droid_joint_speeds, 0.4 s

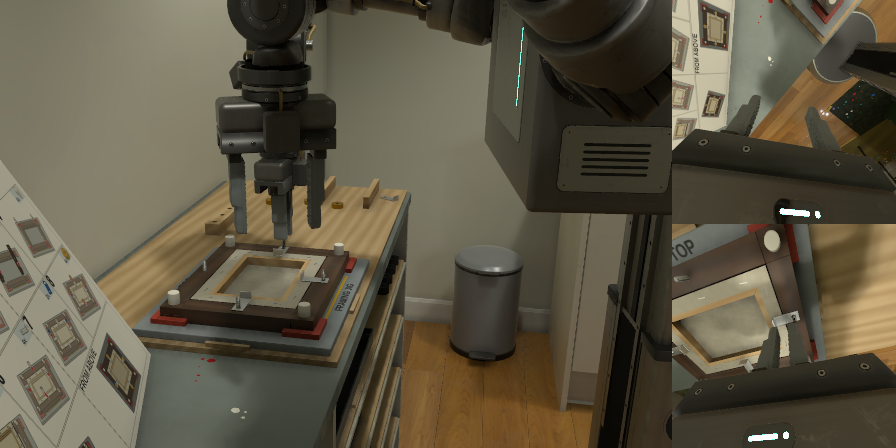R joints 101 21 -115 117 -66 1 16, 442 -150 83, -2 1 -100, -21 -98 0, 13. L joints 129 37 -119 135 -66 20 110, 397 251 235, 0 0 -100, -96 -28 0, 64. Torso joints 801. Base. Camera 300 968 472, 5 -95 -32, -100 -5 1

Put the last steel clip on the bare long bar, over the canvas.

[0.05, 0.72, -0.17, 0.60, 0.00, -0.34, 1.02, 0.88, 0.00, 0.01, -0.01, 0.00, 0.00, 0.00, -0.01, 0.42, 0.000, 0.000, 0.000, 0.000]
